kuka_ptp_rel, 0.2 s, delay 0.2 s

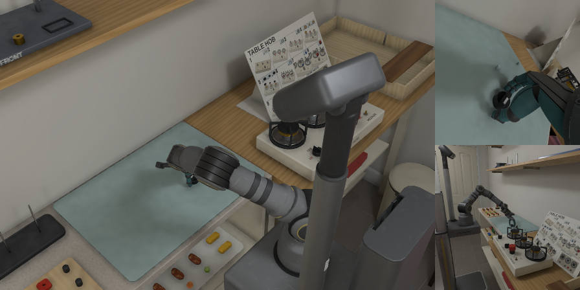R joints -44 51 -48 101 -1 31 81, 526 -48 23, 0 0 -100, 38 -93 0, 48, tips 13 9 104, 18 69 106, 3 70 105. Torso joints 585. Base. Camera -321 689 1159, 53 -53 -66, -73 -69 -3

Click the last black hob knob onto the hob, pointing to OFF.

GRIP(32.8)
SET_thumb({thumb_x 0.1, thumb_y 1.9, thumb_z 0.0})
SET_index({index_x 0.0, index_y -3.4, index_z 0.0})
SET_middle({middle_x 0.0, middle_y -3.0, middle_z 0.0})
